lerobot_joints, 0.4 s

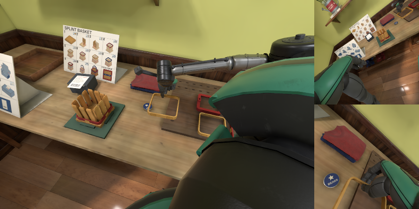R joints 84 88 -101 124 41 -82 106, 397 -423 129, -1 0 -100, 51 -86 0, 0, tips 15 39 124, 24 54 125, 6 55 125, -10 42 56, -22 42 51. L joints -14 93 58 87 119 -103 -37, 362 456 487, 0 1 -100, -66 75 1, 96, tips 15 12 123, 21 -106 124, 4 -106 125, -13 -107 122, -28 -104 102. Torso joints 312. Base. Head -44 45. Camera 86 -57 567, 47 -49 -73, -69 -72 4
{"right_j1.pos": 84.4, "right_j2.pos": 87.6, "right_j3.pos": -100.9, "right_j4.pos": 124.2, "right_j5.pos": 41.1, "right_j6.pos": -81.8, "right_j7.pos": 105.5, "right_grip.pos": 0, "right_thumb_x.pos": 14.8, "right_thumb_y.pos": 39.2, "right_thumb_z.pos": 124.4, "right_index_x.pos": 23.8, "right_index_y.pos": 53.8, "right_index_z.pos": 125.5, "right_middle_x.pos": 6.0, "right_middle_y.pos": 55.0, "right_middle_z.pos": 125.1, "right_ring_x.pos": -9.9, "right_ring_y.pos": 42.0, "right_ring_z.pos": 56.2, "right_little_x.pos": -21.8, "right_little_y.pos": 41.6, "right_little_z.pos": 51.4, "left_j1.pos": -13.9, "left_j2.pos": 93.5, "left_j3.pos": 57.8, "left_j4.pos": 86.7, "left_j5.pos": 118.9, "left_j6.pos": -103.0, "left_j7.pos": -36.6, "left_grip.pos": 100, "left_thumb_x.pos": 15.0, "left_thumb_y.pos": 12.0, "left_thumb_z.pos": 123.1, "left_index_x.pos": 21.1, "left_index_y.pos": -105.7, "left_index_z.pos": 124.2, "left_middle_x.pos": 4.0, "left_middle_y.pos": -106.2, "left_middle_z.pos": 125.3, "left_ring_x.pos": -12.5, "left_ring_y.pos": -106.9, "left_ring_z.pos": 121.5, "left_little_x.pos": -28.1, "left_little_y.pos": -104.4, "left_little_z.pos": 102.2, "t1.pos": 311.7, "forward.pos": 0.0, "left.pos": 0.0, "turn_left.pos": 0.0, "pan.pos": -43.8, "tilt.pos": 44.6}

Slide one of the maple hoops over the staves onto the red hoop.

{"right_j1.pos": 89.5, "right_j2.pos": 68.3, "right_j3.pos": -99.5, "right_j4.pos": 113.6, "right_j5.pos": 47.8, "right_j6.pos": -90.0, "right_j7.pos": 108.9, "right_grip.pos": 0, "right_thumb_x.pos": 16.2, "right_thumb_y.pos": 54.1, "right_thumb_z.pos": 119.0, "right_index_x.pos": 22.0, "right_index_y.pos": 46.3, "right_index_z.pos": 122.7, "right_middle_x.pos": 5.6, "right_middle_y.pos": 48.4, "right_middle_z.pos": 122.1, "right_ring_x.pos": -10.0, "right_ring_y.pos": 42.3, "right_ring_z.pos": 55.9, "right_little_x.pos": -21.5, "right_little_y.pos": 41.6, "right_little_z.pos": 51.4, "left_j1.pos": -13.8, "left_j2.pos": 93.7, "left_j3.pos": 57.8, "left_j4.pos": 86.4, "left_j5.pos": 119.0, "left_j6.pos": -103.1, "left_j7.pos": -36.7, "left_grip.pos": 100, "left_thumb_x.pos": 15.0, "left_thumb_y.pos": 12.0, "left_thumb_z.pos": 123.1, "left_index_x.pos": 21.1, "left_index_y.pos": -105.7, "left_index_z.pos": 124.2, "left_middle_x.pos": 4.0, "left_middle_y.pos": -106.2, "left_middle_z.pos": 125.3, "left_ring_x.pos": -12.5, "left_ring_y.pos": -106.9, "left_ring_z.pos": 121.5, "left_little_x.pos": -28.1, "left_little_y.pos": -104.4, "left_little_z.pos": 102.2, "t1.pos": 310.7, "forward.pos": -0.1, "left.pos": 0.1, "turn_left.pos": 0.0, "pan.pos": -43.8, "tilt.pos": 44.6}
